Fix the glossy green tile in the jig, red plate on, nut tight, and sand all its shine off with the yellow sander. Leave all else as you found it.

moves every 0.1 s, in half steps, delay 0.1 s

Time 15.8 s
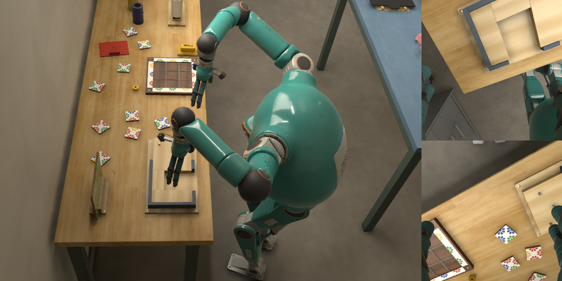C550 R514820581500600500463500407126t500425646i512574647m488574647e545775648 L495817490500600501538500593126t500575645i512426647m488426647e546766435

hold
B500500502
B501498508
B502496517
B503494526
B504493534
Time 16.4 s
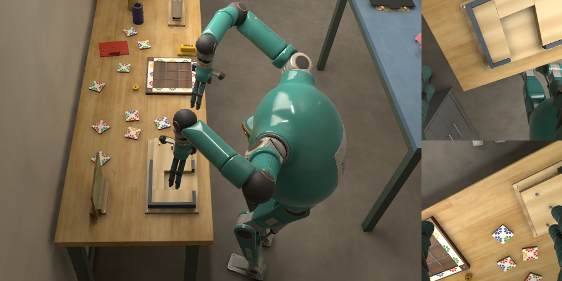C550 R512820579500600500467500406126t500425646i512574647m488574647e541775647 L498817487500600501534499594126t500575645i512426647m488426647e552766434

B505491541
B505490548
B506488554
B507487560
B508486566
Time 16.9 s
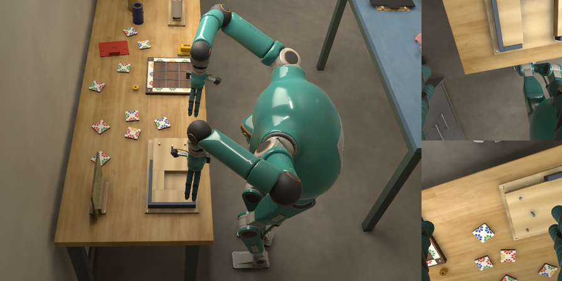C550 R507820568500600500486500401126t500425646i512574647m488574647e522775640 L511817475499600501515499599126t500575645i512426647m488426647e573766434

B508485571
B509484575
B510484578
B510484579
B510483580
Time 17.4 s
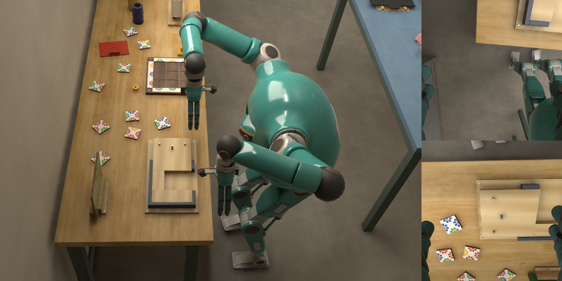C550 R503820550500600500515500401126t500425646i512574647m488574647e497775624 L533817462499600500486499599126t500575645i512426647m488426647e605766441

B510483582
B509483582
B509483580
B509483577
B509484575
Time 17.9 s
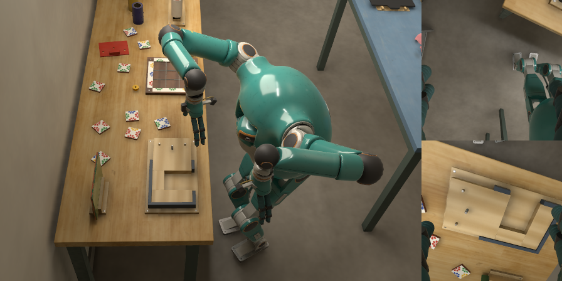C550 R504820533500600500541500409126t500425646i512574647m488574647e480775605 L558817457499600500459499591126t500575645i512426647m488426647e630766454

B509485570
B508486567
B507487561
B506488555
B506490548
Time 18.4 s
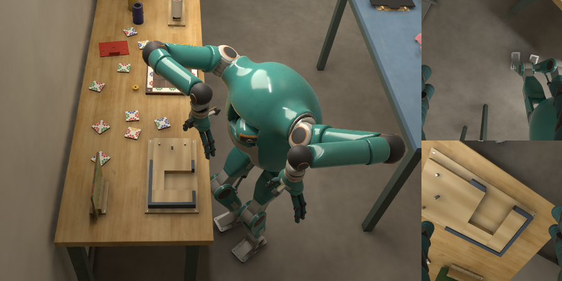C550 R510820518500600500563500422126t500425646i512574647m488574647e468775580 L581817458499600500437499578126t500575645i512426647m488426647e652766474

B505492542
B504493534
B503494525
B502496517
B501498509
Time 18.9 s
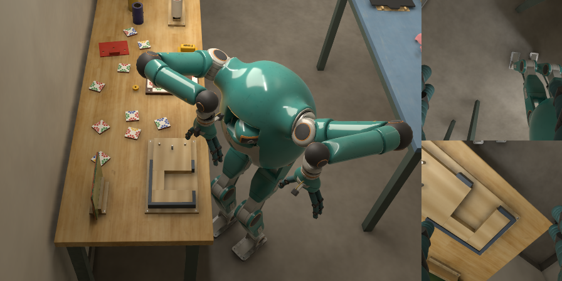C550 R514820511500600500573500432126t500425646i512574647m488574647e464775565 L592817461499600500428499569126t500575645i512426647m488426647e661766488

hold
hold
hold
hold
R464500494500520502500t500508500i500492500m500492500
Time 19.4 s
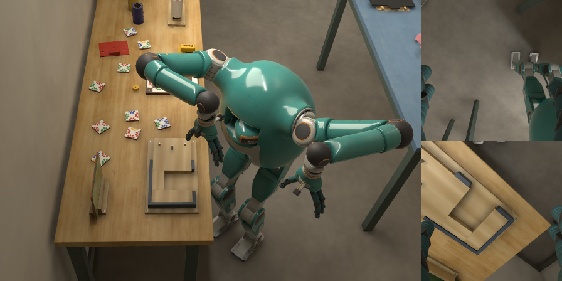C550 R514820510500600500574500432126t500425646i512574647m488574647e463775563 L593817461499600500427500568126t500575645i512426647m488426647e662766489

R429498486499544506500t500512500i500488500m500488500
R403498480498564511500t500511500i500489500m500489500
R391498478496574511500t500509499i500490499m500490499
R386498477492582512500t500507500i500489500m500489500e488490526
R384498475490590514500t500506500i500489500m500489500e494488521
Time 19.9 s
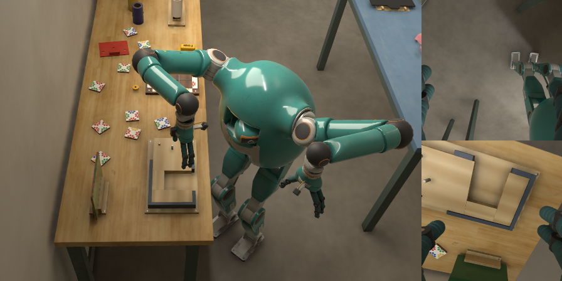C550 R491819506493600500530502405103t500439646i512559647m488559647e460775569 L593817461499600500427500568126t500575645i512426647m488426647e662766489

R386496475488592514500t500506500i500488500m500488500e496492513
R384498477486592515500t500507500i500489500m500489500e497498507
R384498477482592515500t500507500i500489500m500489500e498500502
R386498477480592514500t500508500i500488500m500488500e501502496
R386498475478590514500t500508500i500488500m500488500e504502489
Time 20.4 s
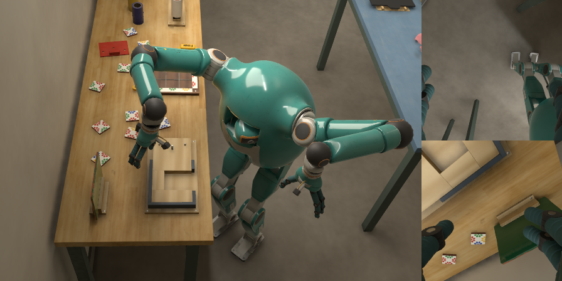C550 R459819499480598499446488417077t500449646i512542647m488542647e458774572 L593817461499600500427500568126t500575645i512426647m488426647e662766489

R386498475476586514500t500509500i500488500m500488500
R386502477476582514500t500509500i500488500m500488500
R388510477476574512500t500509500i500495500m500495500
R405518480479556510500t500512500i500495500m500495500
R428526484485538507500t500512500
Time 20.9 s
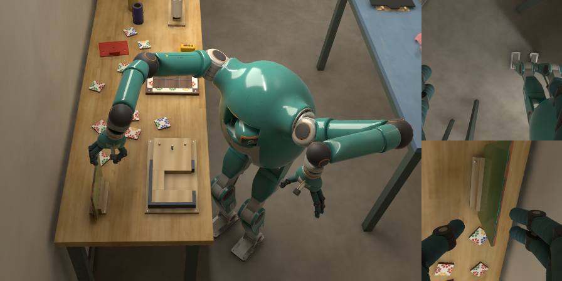C550 R425820492468595498406468487047t500463646i512528647m488528647e460779565 L593817461499600500427500568126t500575645i512426647m488426647e662766489

R462518490493520505500t500502499i500497499m500497499
Rt500510497i500490497m500490497
R502500498t500503499i500498499m500498499
Rt500512498i500494499m500494499
Rt500500501i500504501m500504501
